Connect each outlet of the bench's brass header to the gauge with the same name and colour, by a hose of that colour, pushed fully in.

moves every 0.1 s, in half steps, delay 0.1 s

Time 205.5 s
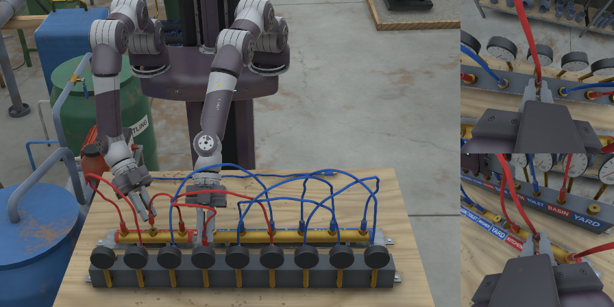C534 R437751545545563436418501443013e416652611 L474744512493571430400500509012e498661605

hold
hold
R504496502 L504498504
hold
hold
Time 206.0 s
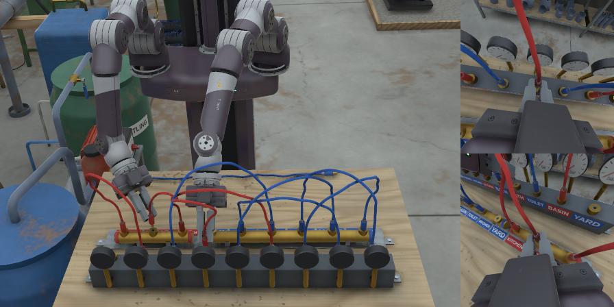C534 R438751545545563436418501443013e417652611 L474744512494571430400500509012e498661605

hold
hold
R498504502498502498500 L502506504498498500500
R498508500496502496500 L502514504496498500500
R498508500496500496500 L500514504
R500508500498500498500 L500510502
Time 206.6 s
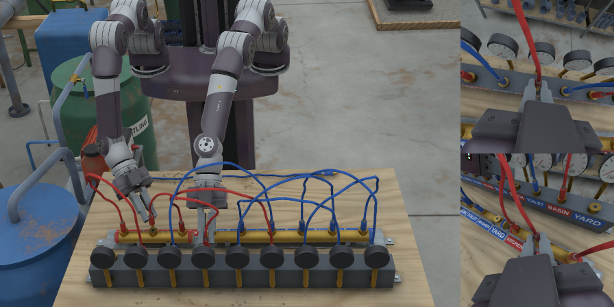C534 R438752545545561435417502444013e416653611 L475746512494570429400500508012e498663606

R502510502 L502508502
R502508502 L502510504
R500508502 L502510504
R500508502 L502508502
hold
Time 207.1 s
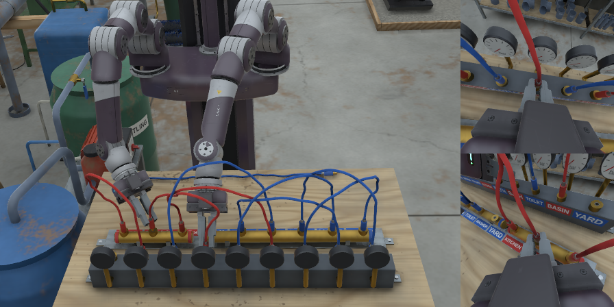C534 R437755544546560434417502444013e416656610 L474748512494570428400500508012e498666606

L502506502
R502506502
hold
L502506502
R500514504504500502500 L502514504
R500522504 L502522504504500500500
R500526506506502504500 L502528504506502500500
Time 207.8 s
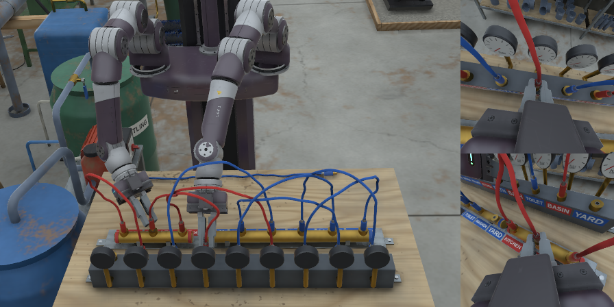C534 R437756544546560434417502444013e416657609 L474749512494569428400499508012e498668606

R502530506508508505500 L502532506508506500500
R502534506508518504500 L504536506508516498500
R502534506508528502500 L504542508510528497500
R502532506510532501500 L504540508510534497500
R502530508512528501500 L506536508510530495500
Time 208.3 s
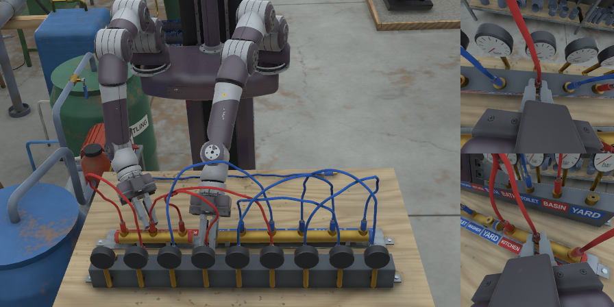C534 R437757544536559428411500455013e419659610 L474751512485570430402499520012e501669604

R502530508512504501500 L505536510510506497500
R500530508512480501500 L502536508508480498500
R499530508510468501500 L500536508508466498500
R499528508508470503500 L500534508508468500500
R500524508508492503500 L502528508506492500500
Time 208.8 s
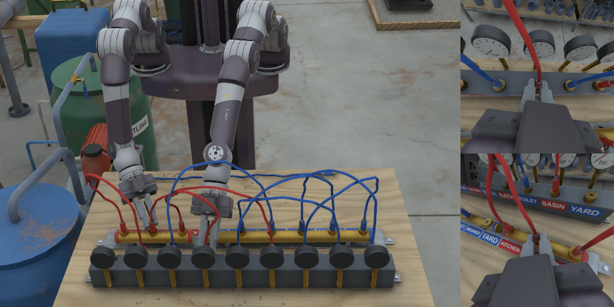C534 R438757544538560429412501453013e419659609 L475751512487570430402500518013e500669604

R500518506508514502500 L502518506504514500500
R502504506504512500500 L504506504502512500500
R502492504502500500500 L502494504500500500500
R500490504502496498500 L502490504498496500500
hold
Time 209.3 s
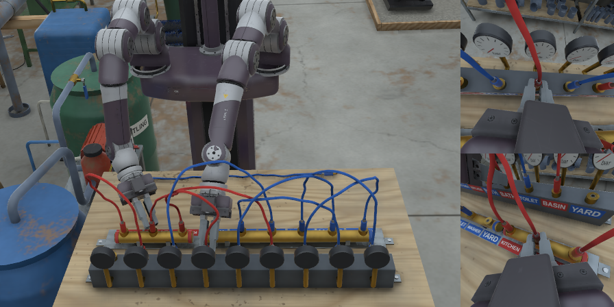C534 R437757544538560430411502453013e419658610 L475751512487570430402500518013e501669606

hold
R500490504498500500518 L502490502498500500518
hold
hold
hold
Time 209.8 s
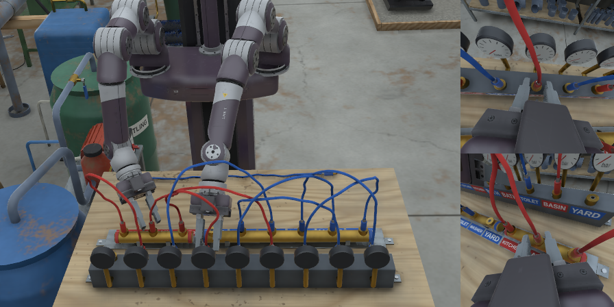C534 R437756544539560430412502453031e418657611 L475750512487569429402500518031e501668606

L500502502
R498498506 L501498510
R493492516 L501492520
R486482529504498504500 L500490534502504496500
R480476537509496509500 L499490546506506494500
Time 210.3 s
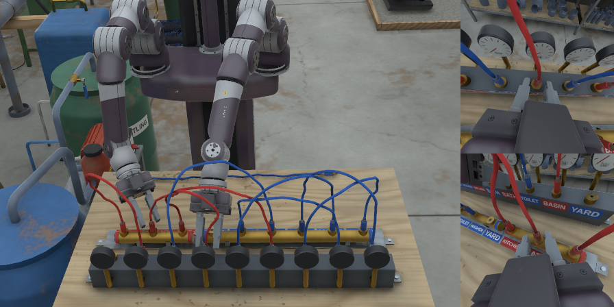C534 R437756546539560430412502453031e418656611 L475749513487569429402500518031e501668608

R479464541513492513500 L502492564509508489500
R481450541519490517500 L507492578511512485500
R482438539523488521500 L512492591513516483500
R482432535525488522519 L516496599513516481519
R484436535525486522500 L522498599515516479500
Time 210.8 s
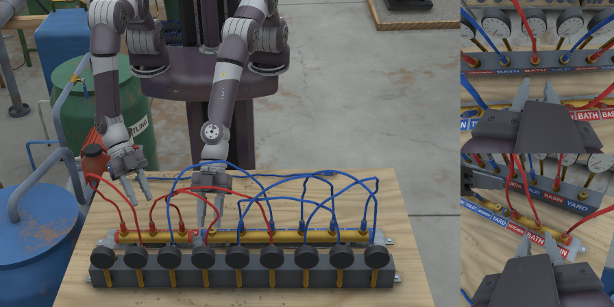C534 R431744556535574443416498446031e417639619 L476747531488576436404509528031e502656617

R486448535524486525500e505462516 L530502592517516479500e501438516
R488470537524486525500 L541506578519518477500
R490488539522484527500 L550508567519518477500
R492508541522482527500 L556510559519518477500
R493516543522482525500 L561510552518518475500
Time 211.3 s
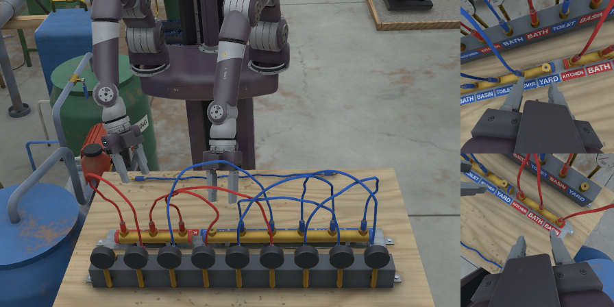C534 R428733566524591465425494434050e420623625 L486747554495585448414523545050e504642623

R493520545522482525500 L563510550520518475500
R493522545522482527500 L565510548520518475500
R493522545522482527500 L565510548520520473500
R493520543522482525500 L565510548518520475500
R493518543522484525500 L565510548518518475500
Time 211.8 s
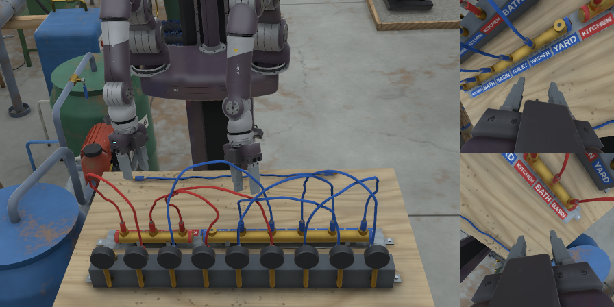C534 R426739578506599487439493421050e425623623 L502749566508593463430532564050e507633618

R493516543522484527500 L563508548518518475500
R491518543520482525500 L563508548518518475500
R490518541518482525500 L565508548520518473500
R492518541514484525500 L563508548520518473500
R492518539510484525500 L563510548520518475500
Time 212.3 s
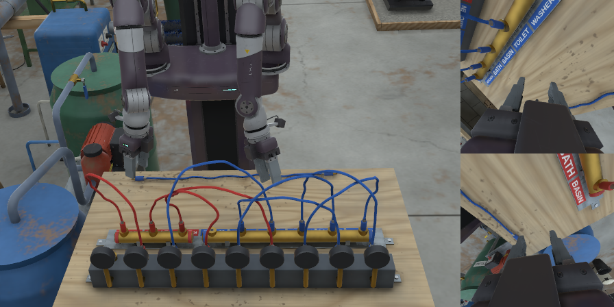C534 R424744589483598506454498411050e432626620 L520751578524594476451533581050e511631615

R492518539509484523500 L563510548520520475500
R492520539507484524500 L563510546520520475500
R492520539505484524500 L563508546520518475500
R492518537505484524500 L563508544520518475500
R492516537507484524500 L563508546520518473500
